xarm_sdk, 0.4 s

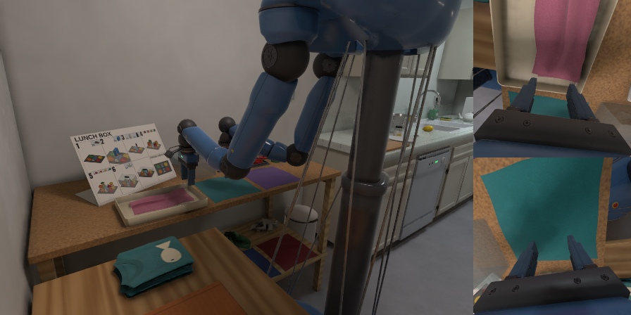R 473 -116 85, 9 -4 -100, -90 42 -9, 57. L 550 46 85, 4 -2 -100, 91 -42 5, 57. Base. Camera -180 866 516, 49 -82 -29, -85 -52 2
right.set_servo_cartesian([473.5, -115.9, 85.3, -174.6, 0.3, -115.0])
right.set_gripper_position(511)
left.set_servo_cartesian([549.6, 45.9, 84.9, 177.2, 0.1, 65.0])
left.set_gripper_position(518)
base.move(0.0, 0.0, 0.0)

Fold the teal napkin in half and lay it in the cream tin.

right.set_servo_cartesian([451.1, -190.2, 64.1, -177.7, 0.2, -115.0])
left.set_servo_cartesian([527.1, -32.9, 65.0, 179.0, 0.2, 65.1])
base.move(0.0, 0.1, 0.0)
